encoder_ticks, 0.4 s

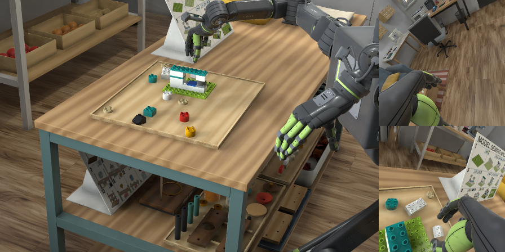R joints 116 91 -115 103 -128 88 -83, 401 -590 108, 12 1 -99, 15 -99 1, 40, tips 15 20 124, 23 75 125, 6 75 125, -10 40 66, -21 39 59. L joints 15 100 22 124 98 -84 37, 357 354 294, 0 0 -100, -100 0 0, 96, tips 15 12 123, 21 -106 124, 4 -106 125, -13 -107 122, -28 -104 102. Torso joints 319. Base. Camera 817 1325 912, -19 -85 -49, -98 19 4
3366,3078,738,3223,594,3046,1105,40,15,20,124,23,75,125,6,75,125,-10,40,66,-21,39,59,2221,3186,2293,3457,3157,1088,2473,96,15,12,123,21,-106,124,4,-106,125,-13,-107,122,-28,-104,102,319,0,0,2048

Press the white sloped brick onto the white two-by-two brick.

3349,3146,757,3217,596,2927,872,40,15,19,124,24,75,125,6,74,125,-10,40,67,-21,39,59,2221,3186,2293,3457,3157,1088,2474,96,15,12,123,21,-106,124,4,-106,125,-13,-107,122,-28,-104,102,319,0,0,2048
